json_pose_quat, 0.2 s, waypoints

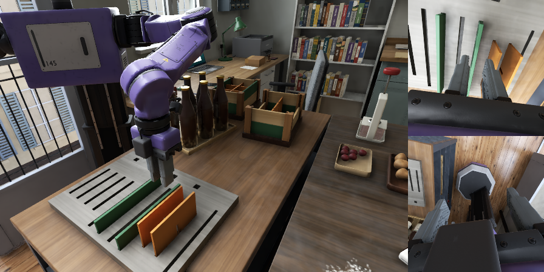R 401 -240 412, 0 0 -100, -35 -94 0, 94. L 593 304 113, 0 0 -100, 67 74 0, 24. Base. Camera 1026 356 446, -87 9 -48, 13 99 -4
{"right": {"position": [0.401, -0.240, 0.412], "rotation": [0.001, -0.984, 0.176, 0.002], "gripper": 0.094}, "left": {"position": [0.593, 0.304, 0.113], "rotation": [0.000, 0.362, 0.932, 0.000], "gripper": 0.024}, "base": [0.000, 0.000, 0.000]}

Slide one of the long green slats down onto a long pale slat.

{"right": {"position": [0.402, -0.240, 0.412]}, "left": {"position": [0.592, 0.305, 0.097], "rotation": [-0.002, 0.359, 0.933, -0.001]}}
